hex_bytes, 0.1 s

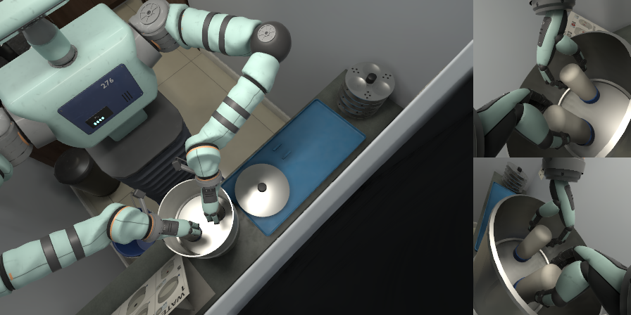R -192 735 78, 1 100 0, 100 -1 -8, 40, tips 12 11 104, 18 64 105, 4 64 105. L -120 734 135, 0 100 0, -12 0 99, 39, tips 13 -11 105, 17 -64 105, 3 -62 105. Base. Camera 989, -7 93 36, 100 7 0

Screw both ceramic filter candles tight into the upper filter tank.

8008008007FD800836B098008008008008008008008008007FA8048008037FC95CB29800800800800800800800800800800800800
